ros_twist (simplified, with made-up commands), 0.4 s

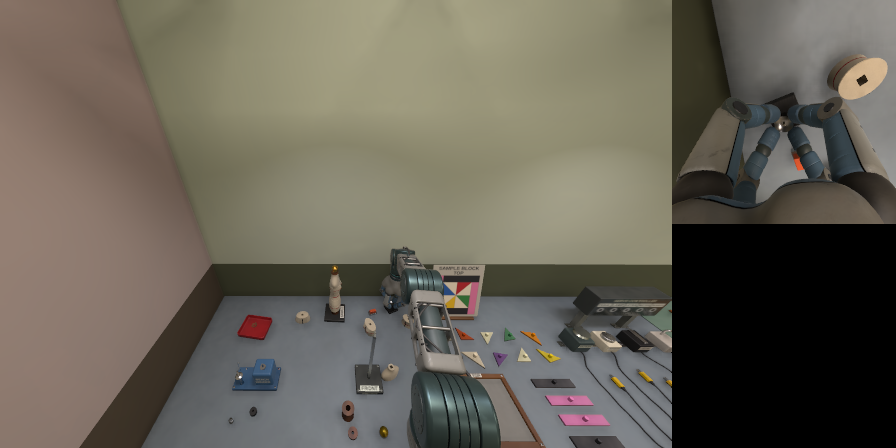R 753 15 42, 0 0 -100, -80 60 0, 21, tips 0 -19 157, 20 0 157, 0 20 157, -21 0 157. Base. Camera 30 175 868, 85 11 -51, 13 -99 0

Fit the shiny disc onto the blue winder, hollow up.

twist: {linear: {x: 0.000, y: 0.000, z: 0.000}, angular: {x: 0.00, y: 0.00, z: 0.00}}
gripper: {position: 0.021}
thumb: {thumb_x: 0.000, thumb_y: -0.005, thumb_z: 0.000}
index: {index_x: 0.000, index_y: 0.000, index_z: 0.000}
middle: {middle_x: 0.000, middle_y: 0.005, middle_z: 0.001}
ring: {ring_x: 0.000, ring_y: 0.000, ring_z: 0.000}
cmd_vel: {linear: {x: 0.000, y: 0.000}, angular: {z: 0.000}}
